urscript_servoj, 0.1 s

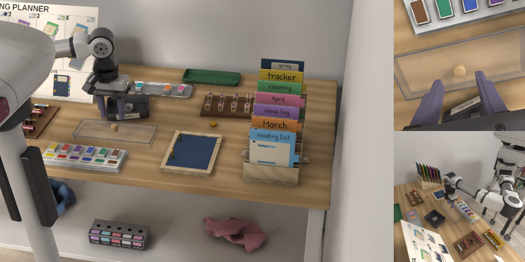R joints -51 91 84 120 87 94 107, 655 -64 83, 0 0 -100, -6 100 0, 44. Torso joints 587. Base. Camera -552 -713 973, 77 26 -58, 29 -96 -4
servoj([-0.8946, 1.5886, 1.4742, 2.0957, 1.5106, 1.6441, 1.8729])
rq_move(154)
set_torso([0.587])
set_base([0.000, 0.000, 0.0000])

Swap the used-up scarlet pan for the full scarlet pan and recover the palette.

servoj([-0.8967, 1.5716, 1.5057, 2.0999, 1.5414, 1.6246, 1.8733])
set_base([0.000, 0.000, -0.0002])
